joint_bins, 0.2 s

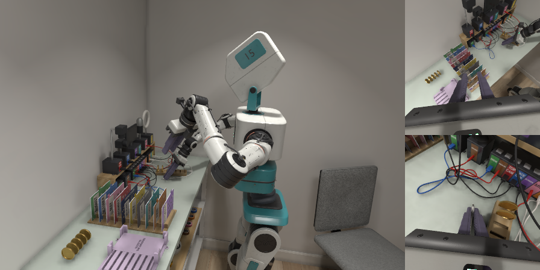R joints 57 62 -85 105 51 -38 30, 530 -252 17, 52 26 -82, 45 -89 0, 10. L joints 98 72 -61 130 101 -84 27, 408 212 370, 47 -33 -82, -57 -82 0, 30. Torso joints 395. Base. Camera 162 1278 767, 10 -95 -29, -99 -12 5

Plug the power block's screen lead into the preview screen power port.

129 131 129 133 128 125 129 0 128 128 128 128 128 128 128 60 128 128 128 128
